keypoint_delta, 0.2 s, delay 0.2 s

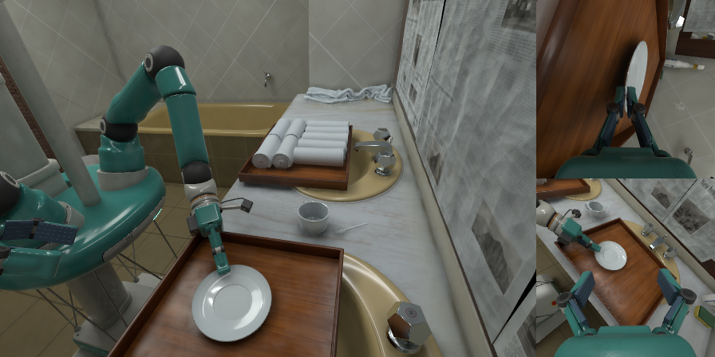R -263 224 238, 80 54 26, 49 -34 -80, 96. L -132 443 385, 31 50 -81, 17 -87 -47, 4. Camera 491, -5 52 85, 100 9 0

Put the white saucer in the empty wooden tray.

R500500500 L500500500504483491497518510
